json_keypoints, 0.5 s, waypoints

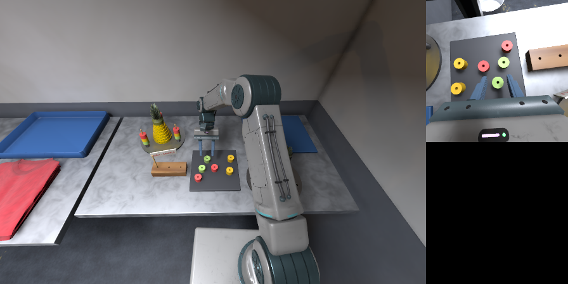R 499 202 78, -50 -1 -87, -1 100 -1, 44. Base. Camera 2 154 715, 66 3 -75, 4 -100 0
{"arm": {"points": [558.6, 203.3, 182.4, 499.1, 170.1, 78.7, 498.6, 233.7, 78.1]}, "base": [0.0, 0.0, 0.000]}

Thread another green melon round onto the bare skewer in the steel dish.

{"arm": {"points": [560.9, 202.8, 136.4, 500.9, 170.0, 32.7, 500.5, 233.7, 32.4]}}
